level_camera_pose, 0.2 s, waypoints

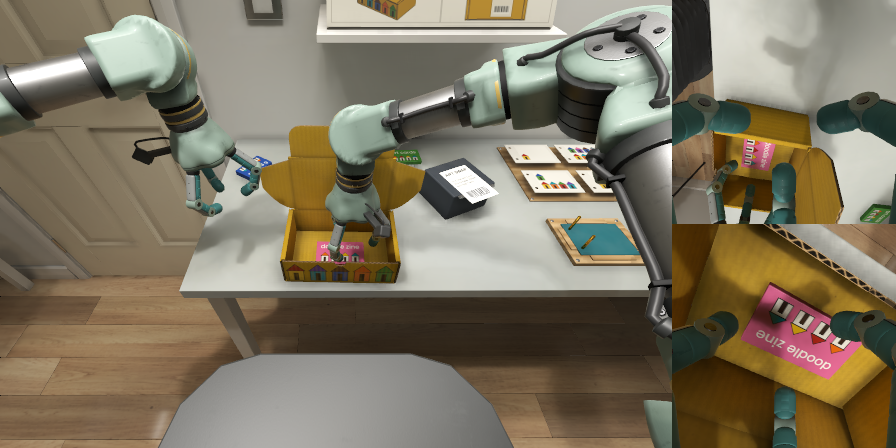R 30 476 394, 0 100 0, -100 0 2, 72, tips 0 -44 147, 38 22 147, -38 23 147. L -193 379 412, 14 99 -1, -65 10 75, 49, tips 0 32 133, 28 -16 134, -28 -16 133. Base. Head 0 47. Camera 530, 0 74 68, 100 0 0
R507619349500600500400500502072t500500500i500500500m500500500 L452595353514599499435510575049t500500500i500500500m500500500 B500500500 E500500

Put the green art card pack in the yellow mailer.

R516609346500600500400500506081t500495500i504502500m497502500 L452595353514599499435510575050t500501501m499500500
